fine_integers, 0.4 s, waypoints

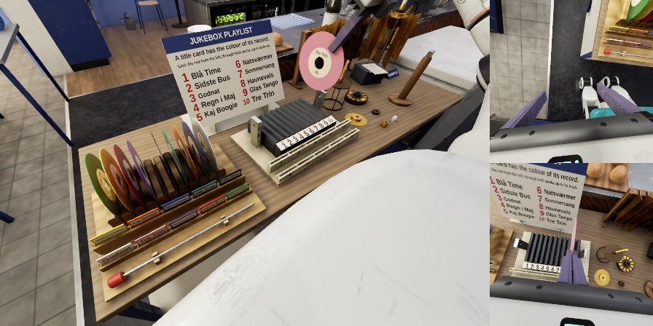R 448 -675 1088, 46 -4 -89, -9 -100 -1, 1. L 270 280 1062, 0 0 -100, 12 -99 0, 128. Base. Head -41 49. Camera 129 -51 1303, 50 -43 -75, -65 -76 0
44755,-67477,108814,30340,-1474,7489,75,27031,27971,106189,-31345,-1860,4,12800,0,0,0,-7095,8484

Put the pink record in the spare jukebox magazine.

45113,-70320,104329,30220,-1492,7525,0,27007,27995,106209,-31341,-1861,12,12800,-2,-2,-3,-7089,8463
